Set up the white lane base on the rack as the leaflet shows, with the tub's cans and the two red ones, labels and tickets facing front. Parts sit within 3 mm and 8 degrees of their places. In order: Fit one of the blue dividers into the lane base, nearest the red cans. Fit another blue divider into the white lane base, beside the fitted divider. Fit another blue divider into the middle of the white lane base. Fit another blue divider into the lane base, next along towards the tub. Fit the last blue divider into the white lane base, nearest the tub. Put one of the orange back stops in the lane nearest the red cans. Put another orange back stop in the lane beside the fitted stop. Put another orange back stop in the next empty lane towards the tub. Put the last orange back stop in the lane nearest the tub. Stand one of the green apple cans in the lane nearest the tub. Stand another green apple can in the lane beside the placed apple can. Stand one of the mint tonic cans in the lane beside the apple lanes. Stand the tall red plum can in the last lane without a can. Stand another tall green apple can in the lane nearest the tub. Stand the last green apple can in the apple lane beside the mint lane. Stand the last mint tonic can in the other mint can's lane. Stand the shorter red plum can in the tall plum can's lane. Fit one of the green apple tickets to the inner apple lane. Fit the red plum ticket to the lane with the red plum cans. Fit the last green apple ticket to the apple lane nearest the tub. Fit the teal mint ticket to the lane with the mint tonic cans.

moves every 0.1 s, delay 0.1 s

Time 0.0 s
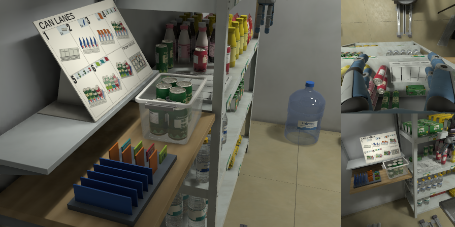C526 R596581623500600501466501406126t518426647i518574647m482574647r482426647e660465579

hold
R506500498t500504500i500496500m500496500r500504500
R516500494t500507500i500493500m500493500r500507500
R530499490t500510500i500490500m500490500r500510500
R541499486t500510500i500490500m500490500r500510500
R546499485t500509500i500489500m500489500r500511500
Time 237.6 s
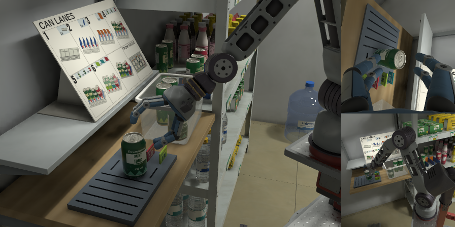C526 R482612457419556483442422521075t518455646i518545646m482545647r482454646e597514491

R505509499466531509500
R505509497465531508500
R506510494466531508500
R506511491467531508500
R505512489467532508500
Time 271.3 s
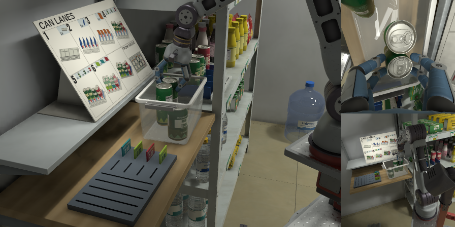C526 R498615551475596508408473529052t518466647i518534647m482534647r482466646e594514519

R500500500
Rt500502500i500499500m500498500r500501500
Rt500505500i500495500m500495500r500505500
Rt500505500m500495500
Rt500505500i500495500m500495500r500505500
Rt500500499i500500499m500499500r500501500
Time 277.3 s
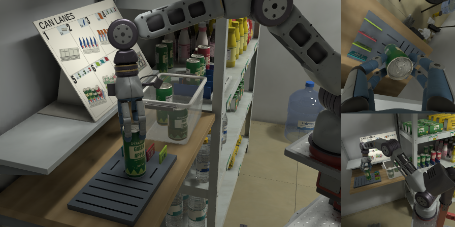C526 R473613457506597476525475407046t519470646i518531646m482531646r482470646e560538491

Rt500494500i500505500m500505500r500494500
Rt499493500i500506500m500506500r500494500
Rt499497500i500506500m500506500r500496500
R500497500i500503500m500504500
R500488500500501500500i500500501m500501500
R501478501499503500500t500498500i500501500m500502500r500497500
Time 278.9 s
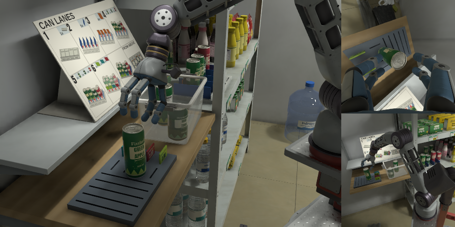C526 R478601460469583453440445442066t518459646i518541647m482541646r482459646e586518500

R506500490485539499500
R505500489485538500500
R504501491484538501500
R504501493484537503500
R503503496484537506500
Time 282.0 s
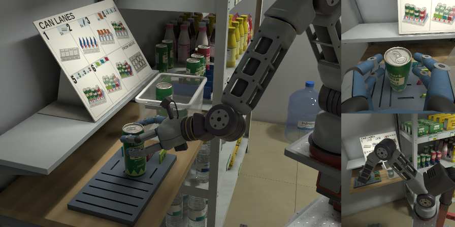C526 R474615455413534536538500592066t518459646i518541647m482541646r482459646e583527470

Rt500505500i500495500m500495500r500505500
hold
Rt500505500i500495500m500495500r500505500
Rt500505500i500495500m500495500r500505500
Rt500505500i500495500m500495500r500505500
Rt500499500i500495500m500495500
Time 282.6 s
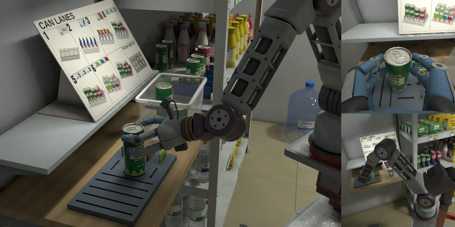C526 R474615455413534536538500592053t518465646i518534647m482534646r482466646e583527470

Rt500504499i500493499m500494499r500506499
Rt500514497i500480495m500480496r500520496
Rt500524493i500468489m500469490r500532490
R500499500t500526492i500465487m500466488r500535488
R501494500m500466488
R502488500t500524493
R502484499
R502484499
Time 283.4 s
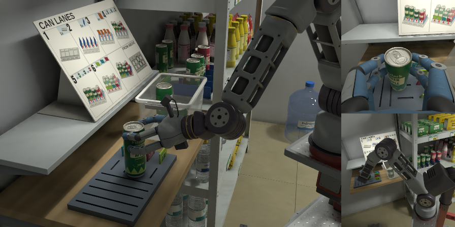C526 R475613455413534536538500592049t518468646i518533646m482533646r482468646e585525471

R502490499
hold
hold
R500499500
hold
R503493506500497501500
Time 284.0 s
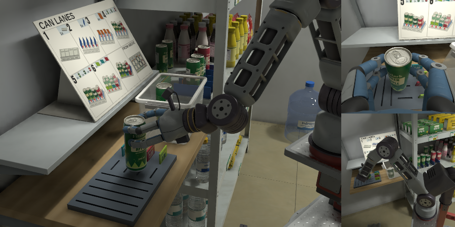C526 R475610455413534536538500592049t518468646i518533646m482533646r482468646e586524472

R508484516499493502500
R515471529498488503500
R520463538498484503500
R525456544498482503500
R527455545498481504500
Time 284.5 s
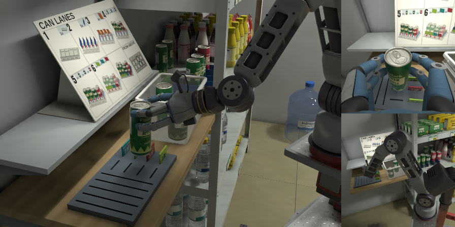C526 R480600464407531522524503597049t518468646i518533646m482533646r482468646e597515484

R527458544498483504500
R527466541499485503500
R526471538500488502500
R525479537501490501500
R525485536502491501500
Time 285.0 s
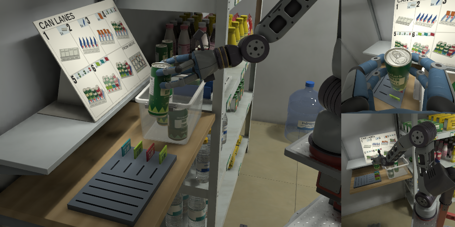C526 R495580486404526493494506600049t518468646i518533646m482533646r482468646e631506505

R526490536502492500500
R528493537502493500500
R528496539503494499500
R530498541503494498500
R534498542503493497500
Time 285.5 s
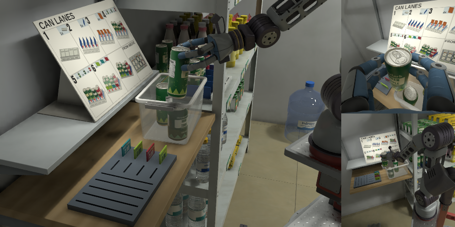C526 R509576505405527482481502598049t518468646i518533646m482533646r482468646e647506504

R538500543502493496500
R543501544502493495500
R547502544502494494500
R550504543502495494500
R551507542502496495500
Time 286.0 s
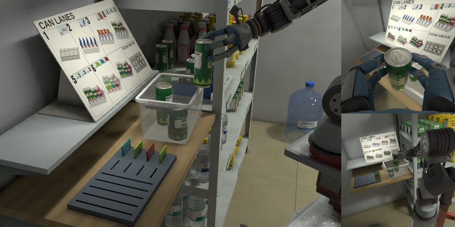C526 R529577524410534473471501596049t518468646i518533646m482533646r482468646e651508494

R550511542501498496500
R548514543501499497500
R543518546501501498500
R537521550501503499500
R528525554500504500500
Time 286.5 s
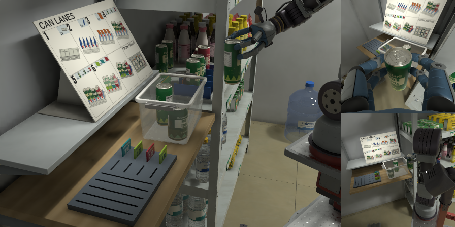C526 R554584545413541471469501595049t518468646i518533646m482533646r482468646e641507491

R519528557500505501500
R505532558500505502500
R492533557501505503500
R477532553501505503500
R468529547500505502500
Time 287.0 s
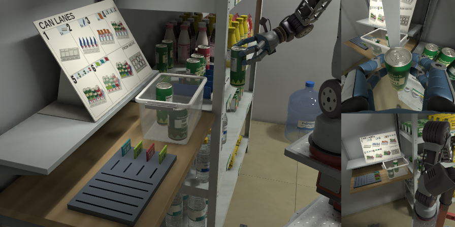C526 R561598573411539478476501597049t518468646i518533646m482533646r482468646e631507522

R466523536500505502500
R472516525
R483508513501502501500
hold
hold
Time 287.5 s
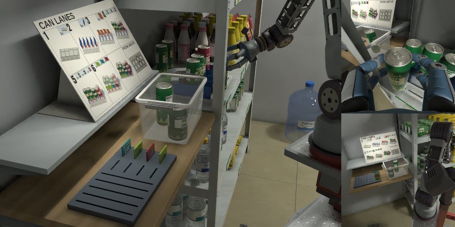C526 R548608589408536483482500598049t518468646i518533646m482533646r482468646e623513543

hold
R490500502
R482501505
R476502508
R478502508
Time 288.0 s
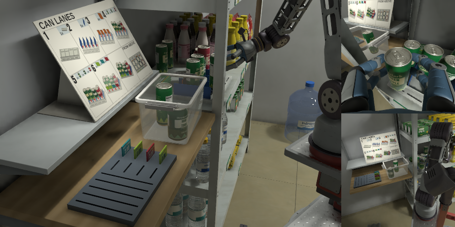C526 R544609591408536483482500598049t518468646i518533646m482533646r482468646e620514545

R481502506
R487502504
R492505503
R496509502
R498511501
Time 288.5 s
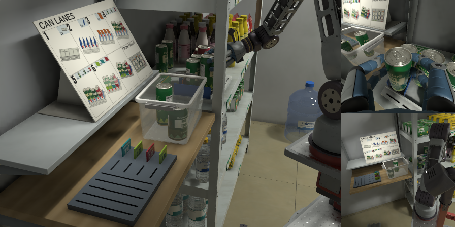C526 R536611593408536483482500598049t518468646i518533646m482533646r482468646e617516549

R500511500
R500511500
R500509500
hold
hold
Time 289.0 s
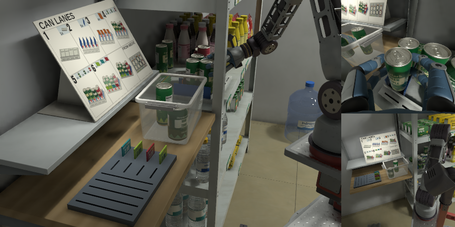C526 R536616593408536483482500598049t518468646i518533646m482533646r482468646e615518552

hold
R500501500t500512498i500482496m500482496r500518496
Rt500499500i500499500m500499500r500501500
Ri500501500m500501500r500499500
hold
Rt500500499i500501500m500501500
R500501500r500499500
Rt500497500i500503500m500503500r500497500
Ri500503500m500503500
Ri500502500
hold
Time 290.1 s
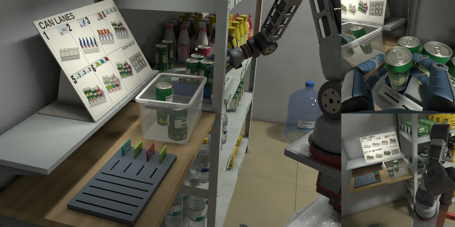C526 R536616593408536483482500598059t518463646i518538646m482537646r482463646e615518552

R505499501
R514497503
R524493504501502499500r500499500
R530488505502505498500
R528485502506512495500t500503500i500497500m500497500r500503500
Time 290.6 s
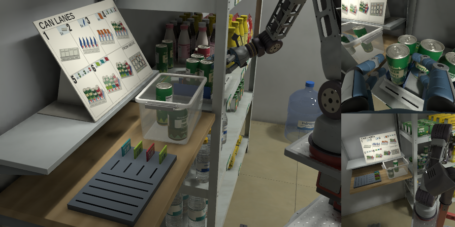C526 R544614595408537487485499599059t518462646i518538646m482538646r482462646e620516549

R519487498510521491500t500502500i500496500m500496500
R511489494512527488500t500510499i500485498m500485498r500515498
R508489494513530485500t500501500i500498500m500498500r500502500
R510487494512529482500t500504500i500494499m500495499r500505499
R514483492510528480500t500498501i500504501m500504501r500496501
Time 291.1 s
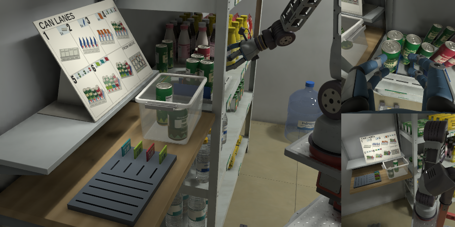C526 R551608595423554533525478594046t518468646i518530646m482530646r482470646e629506516

R519482485508525478500i500503501r500497501
R526482472506522476500
R527485459503517476500
R518491446499512479500
R504500436495506482500
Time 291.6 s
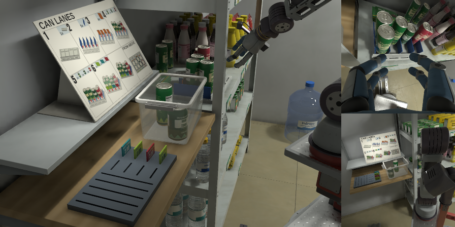C526 R564601580463572559543457580049t518467646i518533647m482532646r482467647e651508493

R492504432492501485500
R482504434489497487500
R471501438486495489500
R459498446485494490500
R447495457485494490500
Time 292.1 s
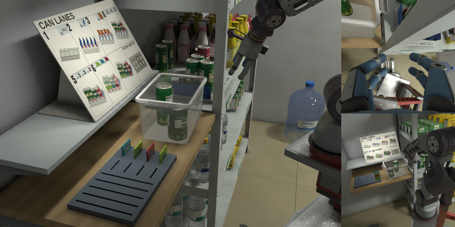C526 R556602551477586546533463587050t518467646i518533647m482532646r482467647e654508501

R437495469486494491500
R431496481487494492500
R428498490487493492500
R427500497488493493500
R428502500488494493500
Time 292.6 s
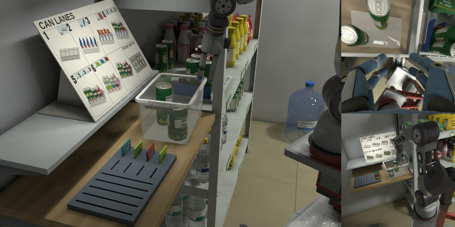C526 R521600538489597521518481597050t518467646i518533647m482532646r482467647e615507509

R429505500488494493500
R436508499488493494500
R450511499489494495500
R467510500492495496500
R484507501
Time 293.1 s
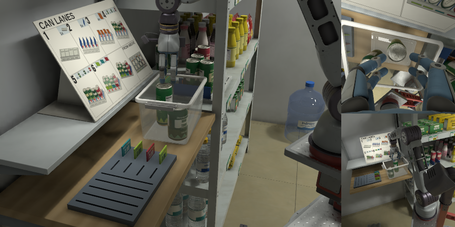C526 R495604538498600503508497600050t518467646i518533647m482532646r482467647e587517516

R495502500498499500500
hold
R500501500500500500500
hold
hold
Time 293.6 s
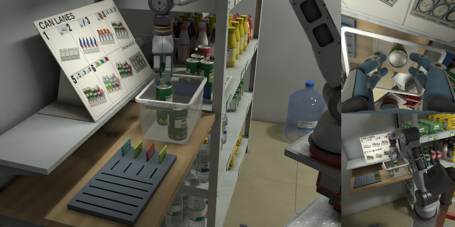C526 R492605538499600501506499600050t518467646i518533647m482532646r482467647e582520518

R501507500
R501513501
R500516501
R500514500
R500514499
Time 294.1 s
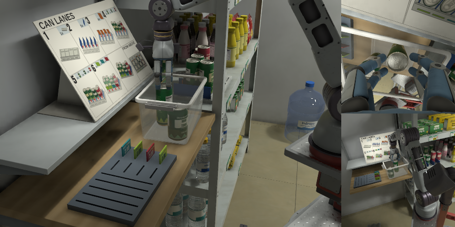C526 R493610538499600501506499600050t518467646i518533647m482532646r482467647e581521518

R500513500
hold
R500503500
hold
Rt500503500i500496500m500497500r500503500
Rt500505500i500495500m500495500r500505500
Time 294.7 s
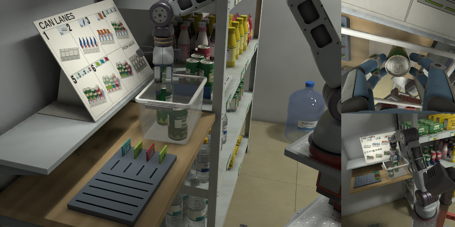C526 R492614538499600501506499600050t518467646i518533647m482532646r482467647e580521518

Ri500495500
Rt500499500i500494500m500495500r500505500
Rt500504499i500493498m500494499r500506499
Rt500514497i500480494m500481495r500519495
Rt500524492i500469488m500470489r500531488
Rt500526491i500466486m500467486r500535486
R500495500t500524491
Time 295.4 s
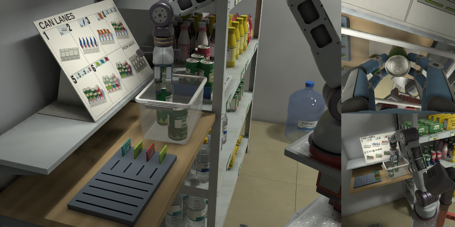C526 R492614538499600501506499600040t518471646i518528646m482527646r482472646e580521518

R500487500i500466486
R500474500
R500462500
R500452501
R500449500
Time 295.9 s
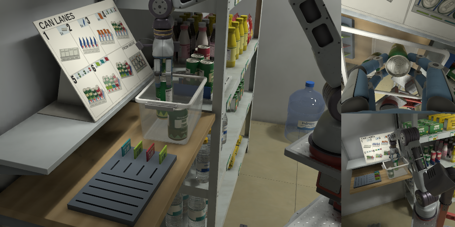C526 R493603538499600501506499600039t519473646i518528646m482527646r482473646e583520517

R500448500
R500449500
R500453500
R500461500
R500474500
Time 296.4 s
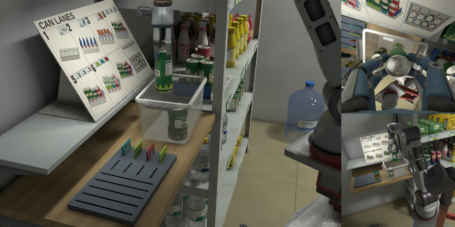C526 R493578538499600501506499600039t519473646i518528646m482527646r482473646e585519517

R500487500
hold
hold
hold
R498497490500488500500
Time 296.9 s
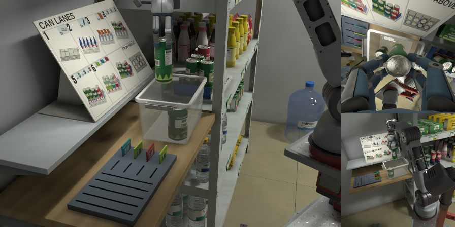C526 R493574538499600501506499600039t519473646i518528646m482527646r482473646e585519517

R495496478500475500500
R492495466500462500500
R491496461500456500500
R490498458500452501500
R491500458500452501500
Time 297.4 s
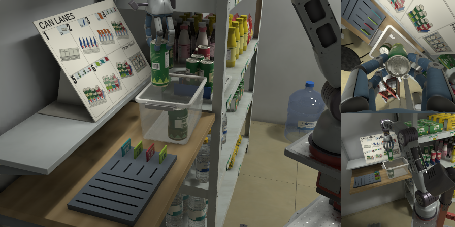C526 R489572522499600501446499584039t519473646i518528646m482527646r482473646e582519511

R491500458500452501500
R491500458500452500500
R491500458500451500500
R491501459500451500500
R492503460500451501500
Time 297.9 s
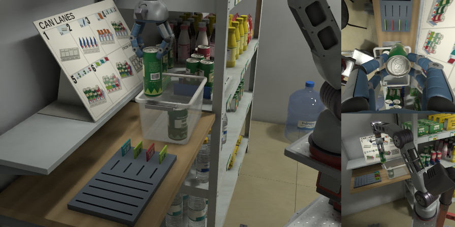C526 R484573503498600501403498524039t519473646i518528646m482527646r482473646e579521505

R491508462500452500500
R492513463500452500500
R492519465500452500500
R493523466500451500500
R492525467500451500500
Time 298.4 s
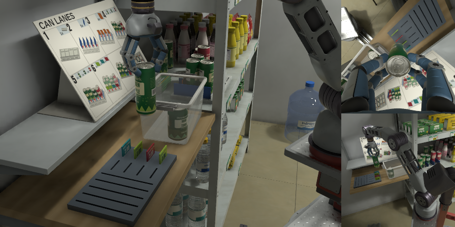C526 R480579484498600500418498443039t519473646i518528646m482527646r482473646e574525498

R492527467500451500500
R492526468500452500500i501466486m501467486r501532487
R493527468500452500500i501466486m501467486r501532487
R493527469501451500500i501466486m501467486r501533487
R493528469501451500500i501466486m501467486r501533487
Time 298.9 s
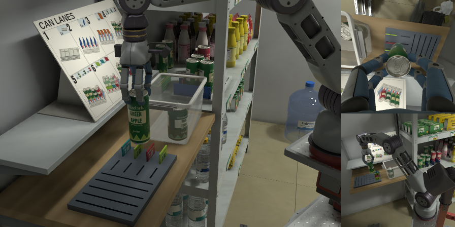C526 R475595467499600500497500400039t519473646i518528646m482527646r482473646e567531489

R493529471500453500500i501466486m501467486r501533487
R495530478500462500500i501466486m501467486r501532487
R497527486500472500500i501466486m501467486r501532487
R499521493500485500500i501466486m501467486r501533487
R500514498i501466486m501467486r501533487
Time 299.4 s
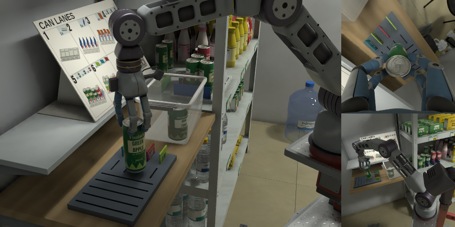C526 R473608457500600501552501414039t519473646i518528646m482527646r482473646e563536484

R500506500i502466486m502467486r502533487
Ri502466486m502467486r502532487
Ri502466486m502467486r502533487
Ri502466486m502467486r502533486
Ri502466486m502467486r502533486
R500500500t499512497i501482495m501483495r501517495
Rt500499500i500499500m500499500r500500501
Ri500501500m500501500r500499500
hold
Rt500500499r500500499
Ri500501500m500501500
